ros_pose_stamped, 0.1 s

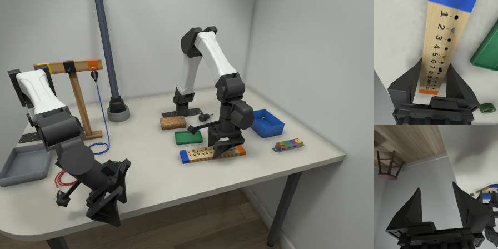R 586 -32 53, 28 62 -73, -96 25 -15, 75. L 396 312 19, 0 -1 -100, -99 10 0, 60. Camera 983 15 536, -81 27 -53, 31 95 0
right_pose: {position: {x: 0.5857, y: -0.0319, z: 0.0526}, orientation: {x: -0.590, y: 0.719, z: 0.164, w: 0.328}}
right_gripper: {position: 0.0750}
left_pose: {position: {x: 0.3957, y: 0.3125, z: 0.0190}, orientation: {x: 0.669, y: -0.743, z: 0.002, w: 0.004}}
left_gripper: {position: 0.0595}

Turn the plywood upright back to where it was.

right_pose: {position: {x: 0.5857, y: -0.0318, z: 0.0528}, orientation: {x: -0.590, y: 0.719, z: 0.164, w: 0.328}}
left_pose: {position: {x: 0.3943, y: 0.3122, z: 0.0161}, orientation: {x: 0.669, y: -0.743, z: 0.004, w: 0.000}}
left_gripper: {position: 0.0745}
